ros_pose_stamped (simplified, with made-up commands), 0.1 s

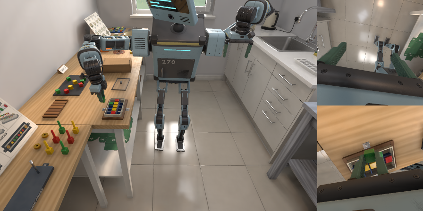R 506 -424 92, -19 -2 -98, -98 1 19, 24. L 332 320 299, 0 0 -100, 0 -100 0, 110. Base. Camera 1331 -51 675, -80 -5 -60, -6 100 1
right_pose: {position: {x: 0.5065, y: -0.4236, z: 0.0925}, orientation: {x: 0.699, y: -0.708, z: -0.061, w: 0.075}}
right_gripper: {position: 0.0245}
left_pose: {position: {x: 0.3319, y: 0.3198, z: 0.2991}, orientation: {x: -1.000, y: 0.000, z: 0.000, w: 0.000}}
left_gripper: {position: 0.1100}
base: {forward: 0.0000, left: 0.0000, turn_left: 0.000}

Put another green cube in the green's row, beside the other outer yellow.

right_pose: {position: {x: 0.5299, y: -0.3919, z: 0.0846}, orientation: {x: 0.717, y: -0.689, z: -0.067, w: 0.077}}
right_gripper: {position: 0.0225}
left_pose: {position: {x: 0.3320, y: 0.3198, z: 0.2990}, orientation: {x: -1.000, y: 0.000, z: 0.000, w: 0.000}}
base: {forward: 0.0002, left: -0.0001, turn_left: 0.000}
